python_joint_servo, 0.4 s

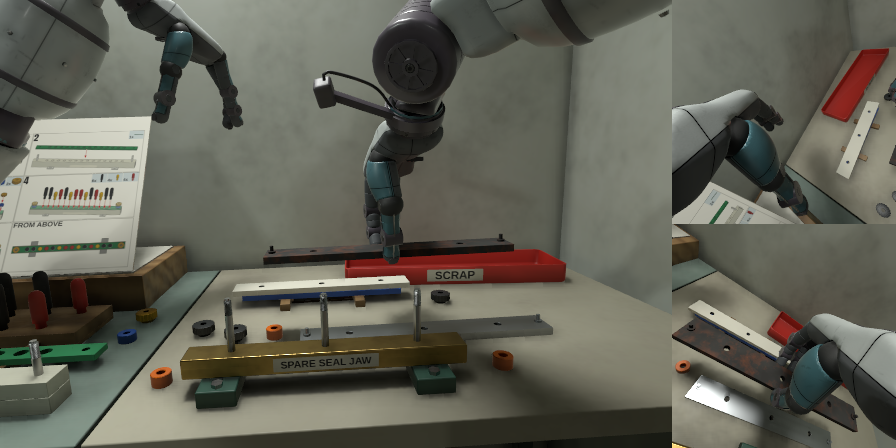R joints 139 31 -115 113 61 -47 64, 715 51 122, 2 1 -100, 84 54 2, 36, tips 21 26 153, 34 83 155, 9 83 154. L joints 79 45 -7 119 51 -115 28, 677 360 312, 0 0 -100, -100 0 0, 119, tips 21 14 152, 30 -130 154, 6 -130 154. Torso joints 360. Base. Camera 231 -173 242, 83 53 -17, 53 -85 -3
right.servo_j([2.422, 0.539, -2.004, 1.966, 1.065, -0.821, 1.119])
right.gripper.move(0.036)
right.move_thumb(0.021, 0.026, 0.153)
right.move_index(0.034, 0.083, 0.155)
right.move_middle(0.009, 0.083, 0.154)
left.servo_j([1.385, 0.781, -0.118, 2.085, 0.899, -2.009, 0.481])
left.gripper.move(0.119)
left.move_thumb(0.021, 0.014, 0.152)
left.move_index(0.030, -0.130, 0.154)
left.move_middle(0.006, -0.130, 0.154)
torso.move(0.360)
base.move(0.000, 0.000, 0.000)

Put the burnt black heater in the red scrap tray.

right.servo_j([2.386, 0.462, -2.008, 1.681, 1.229, -0.731, 0.904])
right.gripper.move(0.022)
right.move_thumb(0.023, 0.047, 0.148)
right.move_index(0.033, 0.071, 0.152)
right.move_middle(0.008, 0.073, 0.150)
left.servo_j([1.387, 0.781, -0.117, 2.085, 0.901, -2.010, 0.482])
